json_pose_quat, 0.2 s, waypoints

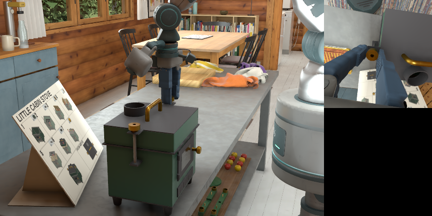R 529 95 256, 0 0 -100, 45 89 0, 28. Base. Camera 479 1291 590, 5 -96 -29, -100 -5 0
{"arm": {"position": [0.529, 0.095, 0.256], "rotation": [0.002, -0.232, -0.973, 0.000], "gripper": 0.028}, "base": [0.000, 0.000, 0.000]}

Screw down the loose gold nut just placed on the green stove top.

{"arm": {"position": [0.534, 0.089, 0.255], "rotation": [-0.001, -0.483, -0.875, -0.001], "gripper": 0.001}}
